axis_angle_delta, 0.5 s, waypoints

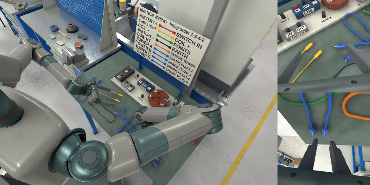R 338 -371 55, -34 -61 -71, 87 -49 0, 31. L 508 66 100, 54 -46 -70, -64 -76 0, 120. Base. Camera 31 -410 1005, 53 30 -80, 49 -87 1

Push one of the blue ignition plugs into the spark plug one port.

right position: -0.1 -0.1 -3.8; rotation: 0.61 -0.40 0.68 2.1; gripper: 2.8
left position: 0.0 0.0 0.0; rotation: 0.90 -0.43 0.02 0.1
base: 0.0 0.0 0.0
